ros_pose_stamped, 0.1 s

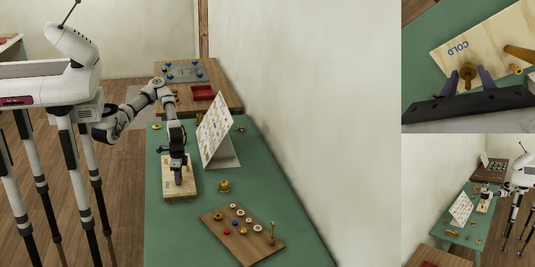R 537 -91 81, 0 0 -100, 25 97 0, 46. Base. Camera 474 -1448 1027, 11 88 -47, 99 -14 -3
pose: {position: {x: 0.5367, y: -0.0911, z: 0.0809}, orientation: {x: -0.127, y: -0.992, z: -0.002, w: 0.002}}
gripper: {position: 0.0460}
base: {forward: 0.0000, left: 0.0000, turn_left: 0.000}

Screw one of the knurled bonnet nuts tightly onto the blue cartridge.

pose: {position: {x: 0.5367, y: -0.0912, z: 0.0811}, orientation: {x: 0.094, y: -0.996, z: -0.001, w: 0.002}}
gripper: {position: 0.0230}
base: {forward: 0.0000, left: 0.0001, turn_left: 0.000}
